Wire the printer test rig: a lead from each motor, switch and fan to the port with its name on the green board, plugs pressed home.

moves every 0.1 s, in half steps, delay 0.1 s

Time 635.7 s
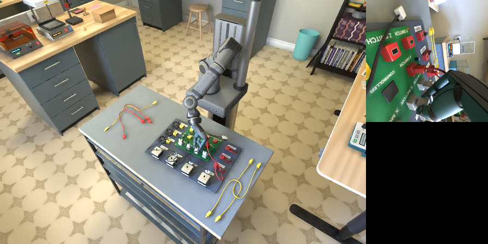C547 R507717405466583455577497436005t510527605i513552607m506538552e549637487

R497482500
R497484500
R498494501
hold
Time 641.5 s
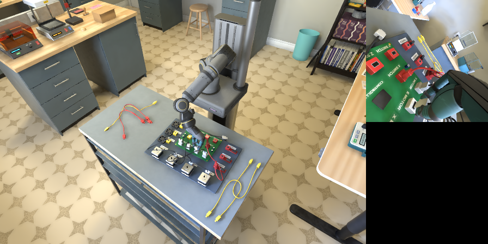C547 R507714405489598482575496434006t510525605i513550607m505538553e542641480

R498472501
R503452500503502497500e506490511
R508438501507504492500e504488512
R518434500516510485500e505492509
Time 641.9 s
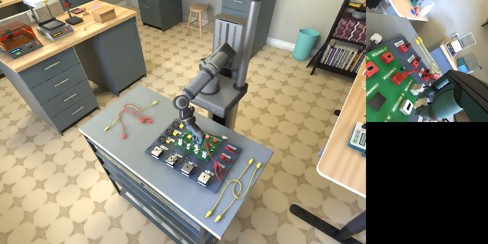C547 R507709405489598483574496433006t510525606i515550607m505538553e542640481

R528438500522514480500
R537444501527518473500
R540450501527520470500
R538458503528522467500
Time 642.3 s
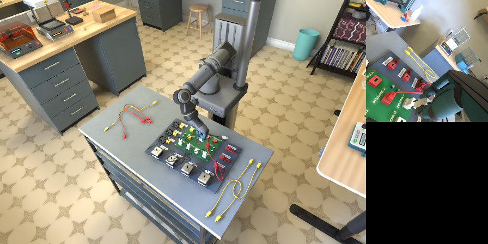C547 R514697406504600499566497425006t510525606i515550607m505538553e542638483

R541468503528522467500
R542478504525522467500
R544484503523522465500
R544490503521524465500e504502499
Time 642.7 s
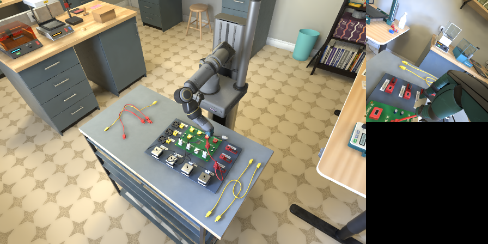C547 R521693406521597511556497417006t510525606i515550607m505538553e541638482

R545496505521524465500
R548500505518526465500
R552502507517526463500
R553506508515528465500
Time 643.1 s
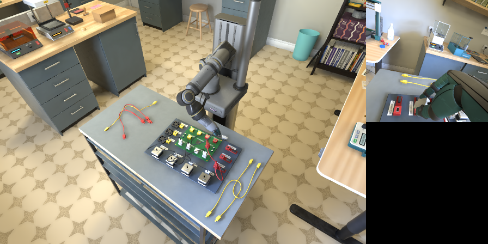C547 R530692407543588518542497409006t510525606i515550607m505538553e542638483

R556512509513530466500
R560520508510532468500
R564528510509534470500
R571536512506536472500e529482536
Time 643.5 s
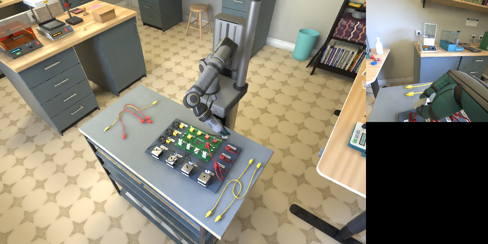C547 R542694408564576514524498403006t510525606i515550607m505538553e545635487

R574540512504538473500e532482539
R580548513502540477500
R580558513502540480500
R578574514501538486500
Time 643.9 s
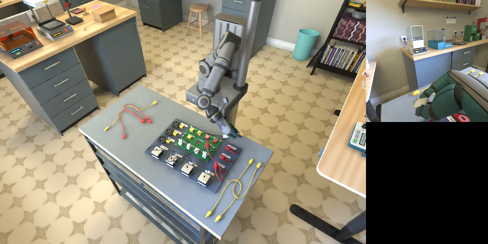C547 R556701410577564499500498400006t510525606i515550607m505538553e550632493

R570586513501534489500
R559582509501528494500e549528494
R547572503499520496500
R536554499t505515495
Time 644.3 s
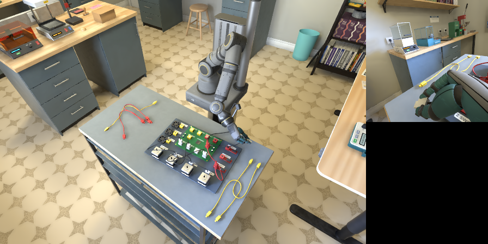C547 R568715411579559484481500402006t510525606i515550607m505538553e556634495

R526542497
R520528496
R513518497
hold
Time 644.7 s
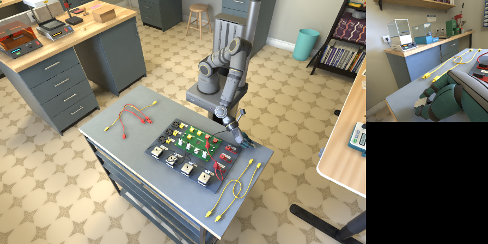C547 R574723411579559482478499402006t510525605i515550607m505538553e562639492

R500502500
hold
hold
hold
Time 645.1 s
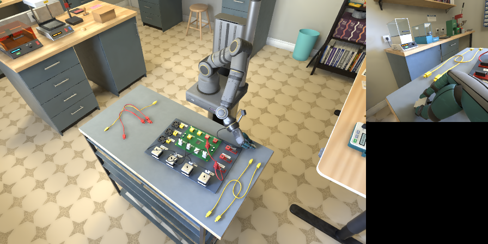C547 R574724410579559482478499402006t511525605i515550607m505538553e563640492

hold
hold
hold
Rt502513497i500486495
